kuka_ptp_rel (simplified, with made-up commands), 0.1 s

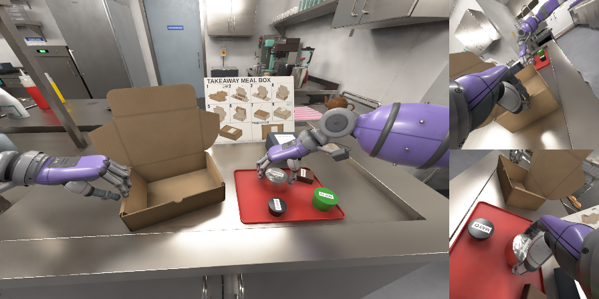R joints 133 76 -107 108 111 -52 -34, 480 -266 931, 0 0 -100, 53 85 0, 75, tips 15 3 124, 21 94 126, 4 92 125, -13 88 122. L joints 93 66 -58 103 128 -62 -58, 480 165 982, 6 -36 -93, -12 92 -37, 7, tips 15 -36 124, 21 -58 126, 4 -57 125, -12 -58 122. Torso joints 376. Base. Head -14 34. Camera 187 -22 1274, 80 -20 -56, -25 -97 0

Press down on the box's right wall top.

R: PTP_REL {A1 0.35, A2 0.01, A3 0.29, A4 0.04, A5 0.11, A6 -0.53, A7 0.26}
R: GRIP(57.4)
R: SET_thumb({thumb_x 0.0, thumb_y 4.2, thumb_z 0.0})
R: SET_index({index_x 0.0, index_y -2.1, index_z 0.5})
R: SET_middle({middle_x 0.0, middle_y -1.0, middle_z 0.0})
L: PTP_REL {A1 0.17, A2 0.01, A3 0.08, A4 -0.02, A5 0.04, A6 -0.16, A7 0.14}
L: GRIP(6.8)
